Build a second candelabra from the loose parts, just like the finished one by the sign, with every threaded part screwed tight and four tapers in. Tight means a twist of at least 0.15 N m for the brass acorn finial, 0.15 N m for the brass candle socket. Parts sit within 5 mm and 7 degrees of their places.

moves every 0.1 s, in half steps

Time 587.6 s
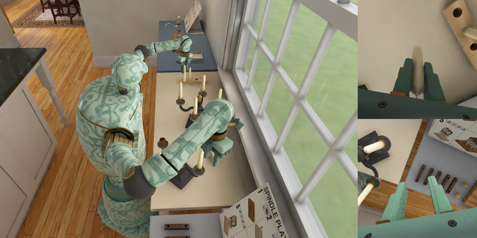C543 R529665371499600501561501421034e476642335 L513717604500600500572500569017e442675594

hold
L500498500500502500500
hold
hold
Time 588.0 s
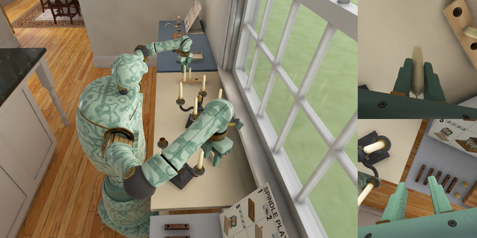C543 R529665371499600501561501421034e476642335 L513717604500600500573500568017e442675594

B499502498
B495507491
L498500499 B489514481
B483521472
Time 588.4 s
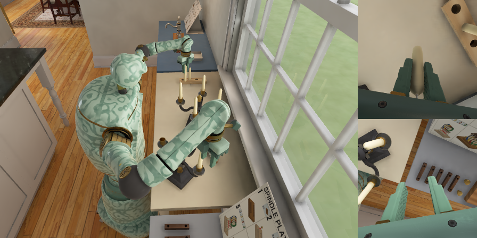C543 R525665370499600501559501419034e470642337 L515717604500600500575500566017e443675597

B479527464
B476532457
L499500502 B474536453
B472538452
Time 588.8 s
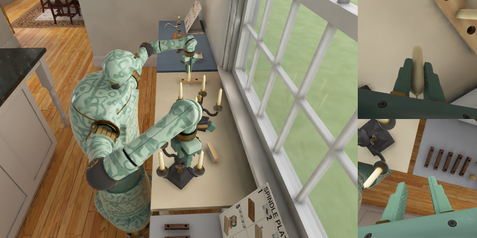C543 R503665371499600501549501413034e445642344 L522717604500600500582500557017e450675605

B472537452
B474535454
B477532459
B480527466
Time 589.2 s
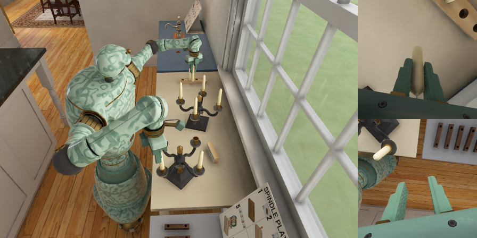C543 R480665375500600501537501407034e419642356 L529717603500600500589500545017e458675614

B485520474
B490512483
hold
hold
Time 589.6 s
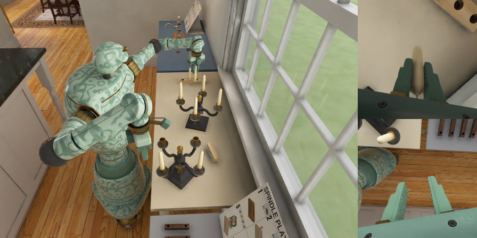C543 R470665377500600501532501405034e408642361 L532717603500600500591500540017e462675617

hold
hold
hold
hold
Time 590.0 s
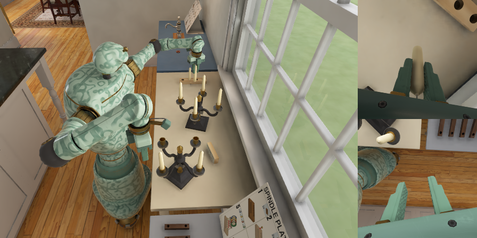C543 R470665377500600501532501405034e408642361 L532717603500600500591500540017e462675617

hold
L498484499
L496466499
L491444490
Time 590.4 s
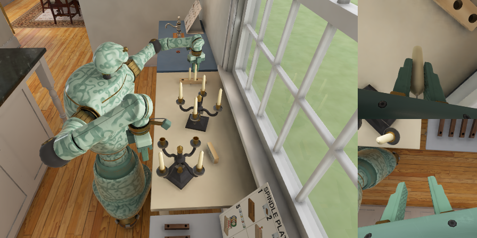C543 R471665377500600501532501405034e408642361 L532713603500600500591500540017e462674617

L483428478500502500500
L468426462500504500500
L451434443500506500500
L438450427499506502500
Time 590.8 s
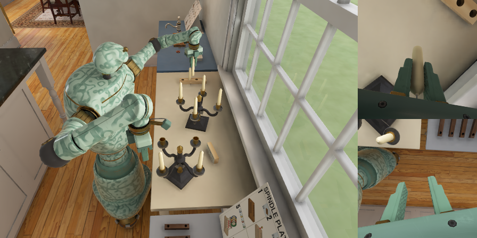C543 R471665377499600501532501405034e409642361 L525699595501600500592499538017e461673617

L431464418499508502500
L430476415497508501500
L429482412497508501500
L430486409497508501500
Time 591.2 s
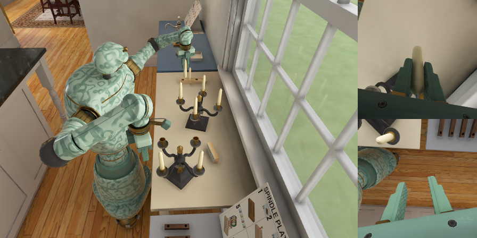C543 R471665377499600501532501405034e409642361 L511693577502600500594498533017e460673618

L432490405499508502500
L434494404499508504500
L438496401497508501500
L443496398497508501500e537460476
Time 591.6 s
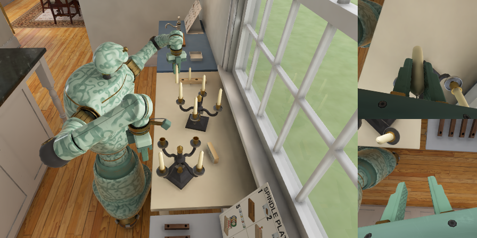C543 R471665377499600501532501405034e409642361 L497692557502600500596498528017e465668615

L445498397497508501500
L451498395496508500500
L456500393496508500500
L461500390497508501500
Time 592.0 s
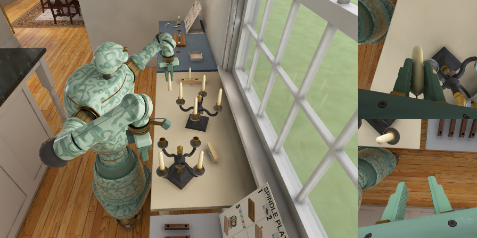C543 R471665377500600501532501405034e408642361 L487692536502600500598498522017e477658605

L465500390497508501500
L471500388497508501500
L476500386497508501500e566468390
L481500383497508501500e556470384
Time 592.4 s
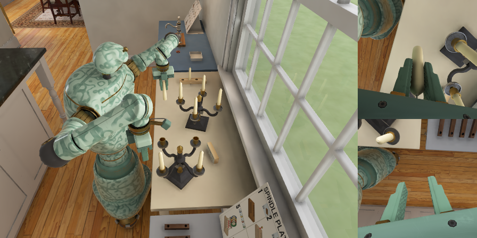C543 R471665377500600501532501405034e409642361 L481692512502600500599498516017e493650583

L487500384496506500500e543476384
L491500385496508500500
L495500386498508499500
L498500383498508499500
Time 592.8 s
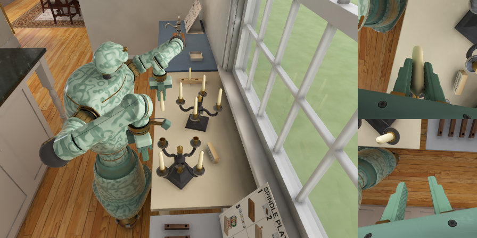C543 R471665377499600501532501405034e408642361 L479692488502600499599498511017e500645558

L502500383496508499500
L504500384496506499500
L505500386496506499500
L508500391
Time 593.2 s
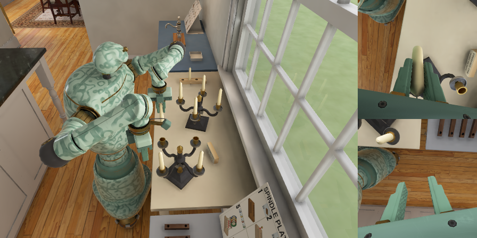C543 R471665377500600501532501405034e408642361 L480692464502600498600498506017e499643535

L508500402498502499500
L507500428
L503500454
L500500478
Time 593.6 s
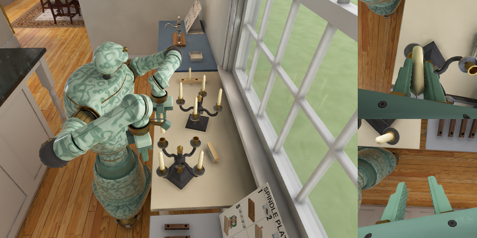C543 R471665377500600501532501405034e408642361 L481692448502600498600498505017e495643520

L500500494
hold
hold
L498500499
hold
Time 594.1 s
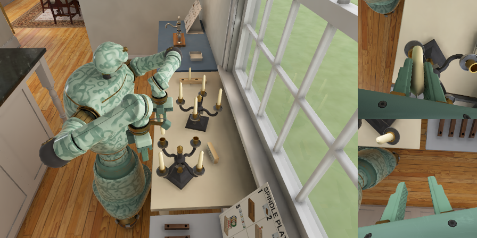C543 R471665377500600501532501405034e408642361 L481692447502600497600498505017e495643520

L499500497
L498500495
L498502493
L499504491
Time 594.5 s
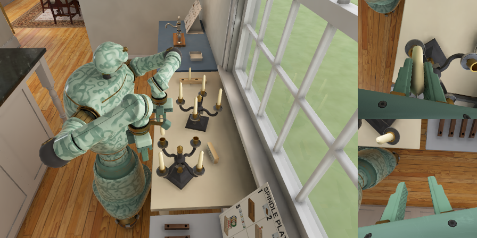C543 R471665377500600501532501405034e408642361 L481692446502600497600498505017e495643519

L497504490
L497502490
L498502489
L498504489
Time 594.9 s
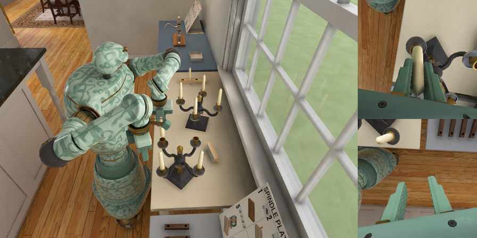C543 R471665377500600501532501405034e408642361 L481693444502600497600498505017e494644516

L499504491
L498504493
L498506493
L500508496
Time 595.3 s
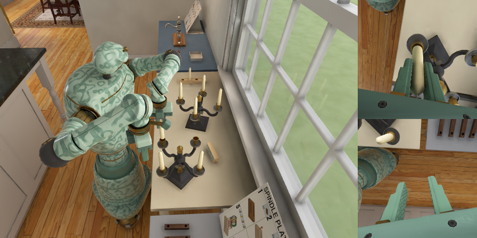C543 R471665377500600501532501405034e408642361 L481694442502600497600498505017e494644515

L499508497
L498508499
L499510502
L499510502
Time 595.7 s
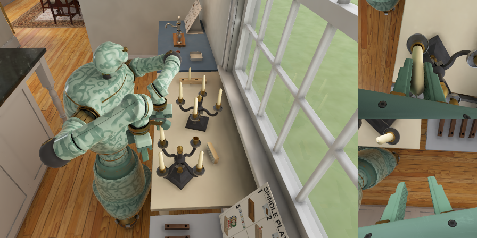C543 R471665377500600501532501405034e408642361 L481697441502600497600498505017e494646514

L500510500499500497500
L498510499497500497500
L497510501495500496500
L499510502495500496500
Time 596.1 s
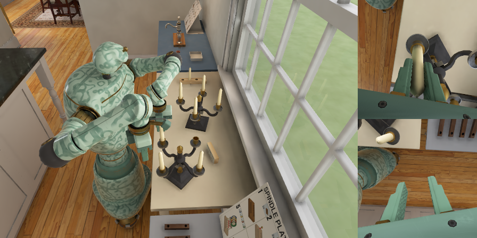C543 R471665377500600501532501405034e408642361 L481699441504600495600496505017e495647515

L499510502497500497500
L500510500
L500510500
L500510500499500497500
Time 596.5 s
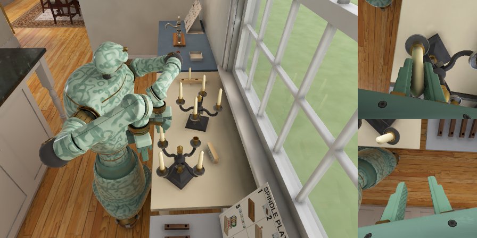C543 R471665377500600501532501405034e408642361 L481701441505600494600495505017e496648515

L500508500
L502506501
L502504501500500500500
hold
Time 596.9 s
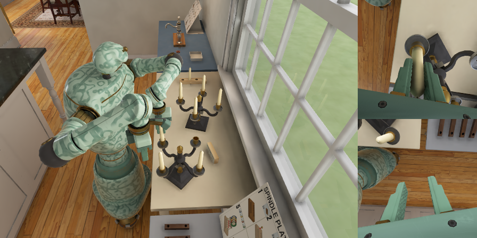C543 R470665377500600501532501405034e408642361 L481702441506600493600494505017e496649515

hold
L500500500
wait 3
L500498500
hold
hold
L499500502
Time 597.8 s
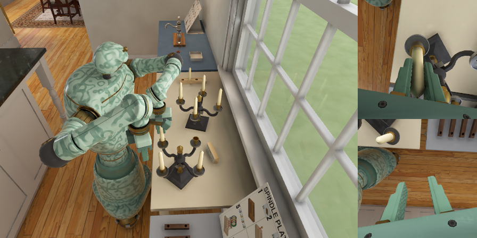C543 R471665377500600501532501405034e408642361 L481702441506600494600494505017e496649515

L499500502500500500517
hold
hold
hold
L498498499
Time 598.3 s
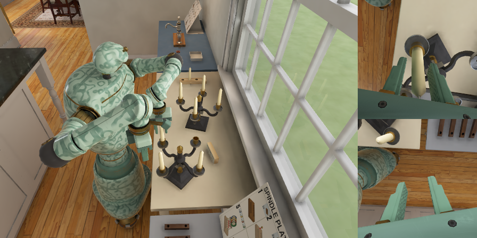C543 R471665377500600501532501405034e408642361 L481702441506600494600494505034e496649515

L499492502
L499482502
L497464503
L494446504
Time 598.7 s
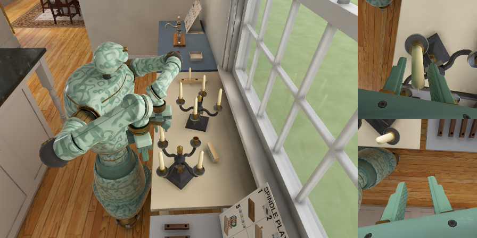C543 R471665377500600501532501405034e408642361 L481699441506600494600494505034e495646516

L494432504
L496426505
L496426505
L497430503
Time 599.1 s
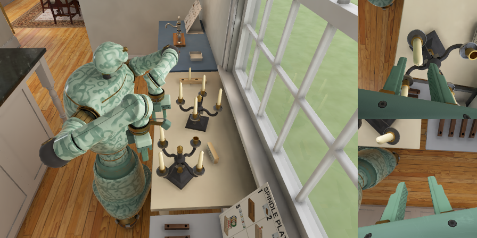C543 R471665377500600501532501405034e408642361 L480684442506600494600494505034e491638517

L497448501
L499466502
L499484502
hold
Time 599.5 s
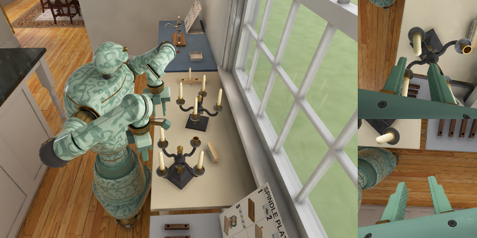C543 R471665377500600501532501405034e408642361 L480676443506600494600494505034e488633517

hold
hold
B503497505
B507494513
B511490521
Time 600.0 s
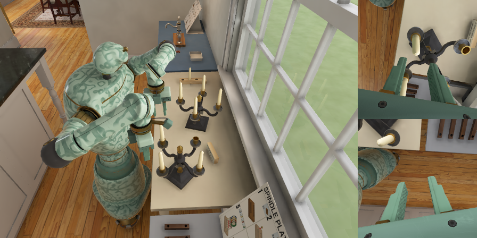C543 R473665377500600501533501406034e412642360 L481676443506600494600494507034e488633517

B516486527
B519482534
B522480539
B524479543
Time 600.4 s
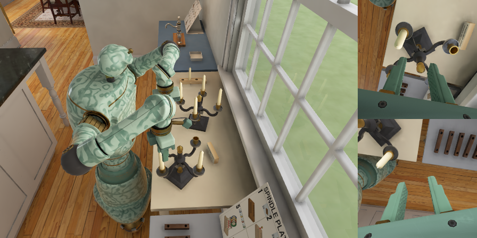C543 R490665376500600501542501409034e430642354 L491676442507600495599494516034e491633517

B526478545
B526477545
B524478542
B522480539
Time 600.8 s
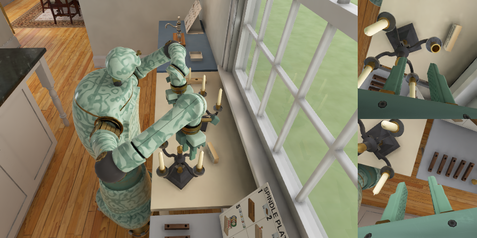C543 R513665378499600501554501416034e456642348 L506676444507600496596494529034e495633518

B520483535
B516486529
B512489521
B507493512
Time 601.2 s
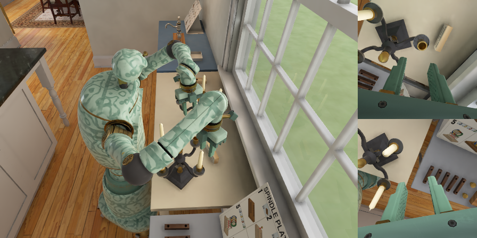C543 R527665381499600501561501421034e473642346 L515676446507600496593495537034e498633519

hold
hold
hold
hold
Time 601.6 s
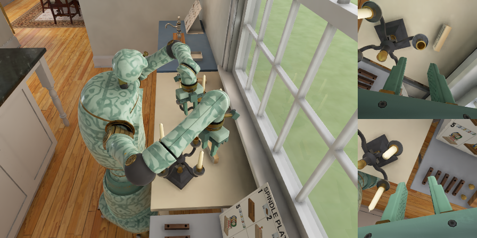C543 R528665381499600501561501421034e475642346 L515676446508600496592494538034e498633519

hold
hold
hold
L499500514
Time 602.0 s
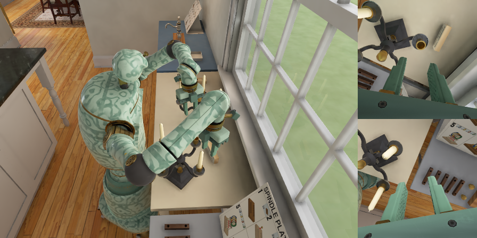C543 R528665381499600501561501421034e475642346 L515676446508600496592494538034e498633519

L500500532
L502498561
L501498586500498500500
L503500604499494502500
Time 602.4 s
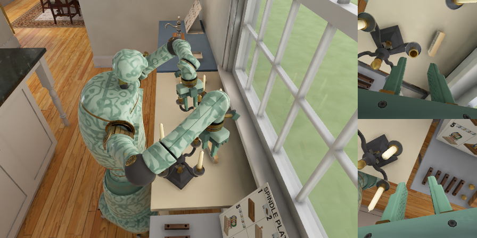C543 R528665381499600501561501421034e475642346 L516676458508600496592494538034e498633531

L502500610501488503500
L503498613501484503500
L503498615501482503500
L503498615501480503500
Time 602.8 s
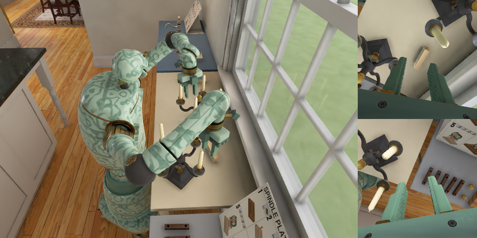C543 R528665381499600501561501421034e475642346 L517676481507600496588496548034e495635553

L503498615501480503500
L503500615501480503500
L503500613501480503500
L503498613501480503500
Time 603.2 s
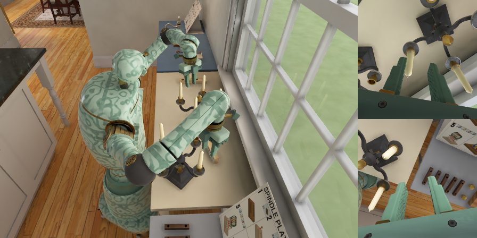C543 R528665381499600501561501421034e475642346 L518676506506600497580497560034e485639572

L503498615501480503500
L503498615501480503500
L503498615501480503500
L503498615501480503500
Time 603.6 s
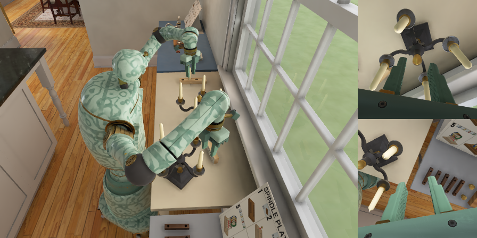C543 R528665381499600501561501421034e475642346 L519676530505600497570499571034e473643586

L503500613501478503500
L503500615502478501500
L503498615502480501500
L505498615501480503500
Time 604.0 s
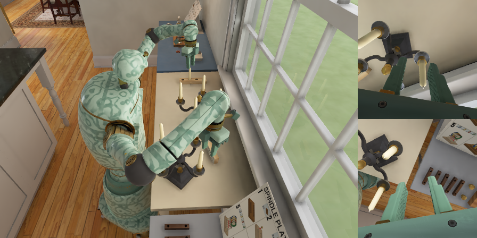C543 R528665381499600501561501421034e475642346 L520676554504600497558500581034e462648594

L505498614503480503500
L505500614504480501500
L505500615502480501500
L502504617502478501500
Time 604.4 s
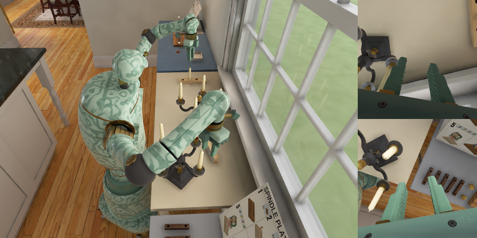C543 R528665381499600501561501421034e475642346 L521676578503600498546501589034e455650597

L503506615504478501500
L503510613504480501500
L505514614503480503500
L503520615501478503500
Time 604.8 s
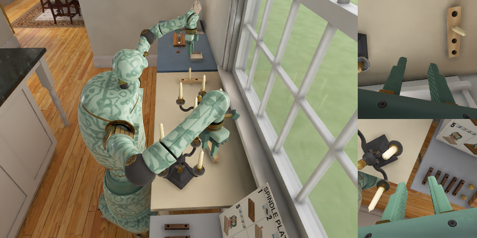C543 R528665381499600501561501421034e475642346 L522678601502600498532501595034e454651598

L503526613502480501500
L503532608504480500500
L503540604504480501500
L502554595504480501500
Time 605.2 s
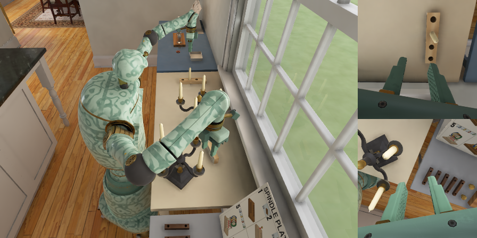C543 R528665381499600501561501421034e475642346 L523685624501600498517502598034e460652596

L502568582504480501500
L501584563504482500500
L501594541504486500500
L501596524503490499500
